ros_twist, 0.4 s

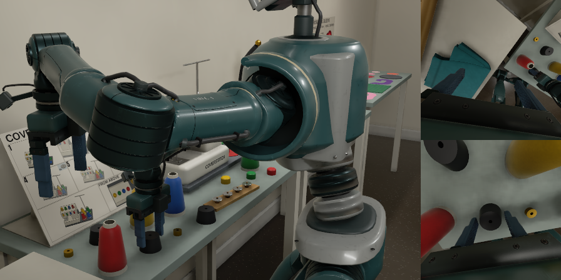R 360 60 33, 0 0 -100, -18 -98 0, 59. L 356 356 297, 0 -1 -100, 17 -99 1, 110. Base. Camera -157 982 599, 35 -89 -30, -93 -36 0

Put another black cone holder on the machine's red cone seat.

right_twist: {linear: {x: 0.000, y: 0.000, z: -0.002}, angular: {x: 0.00, y: 0.00, z: 0.00}}
right_gripper: {position: 0.052}
left_twist: {linear: {x: 0.000, y: 0.000, z: 0.000}, angular: {x: 0.00, y: 0.00, z: 0.00}}
left_gripper: {position: 0.110}
cmd_vel: {linear: {x: 0.000, y: 0.000}, angular: {z: 0.000}}
